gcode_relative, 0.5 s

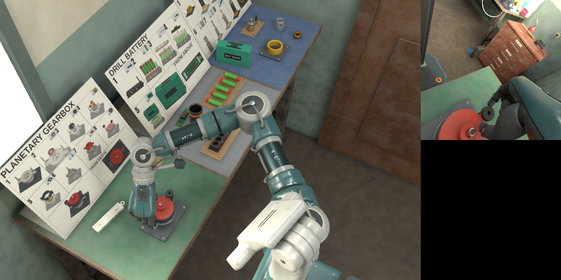R 477 -103 87, 1 1 -100, -44 90 0, 18, tips 15 23 124, 16 69 125, 7 44 67, -10 41 59, -22 41 53. Base. Camera 38 311 1265, 29 -51 -81, -88 -47 -2

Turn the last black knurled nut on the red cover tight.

G91 G1 X-0.6 Y0.9 Z0.0 A-0.1 B0.3 C56.4 S18.8
M100 (middle) -0.7 -0.2 5.4
M100 (ring) 0.1 -0.1 5.6
M100 (little) -0.3 -0.8 3.0
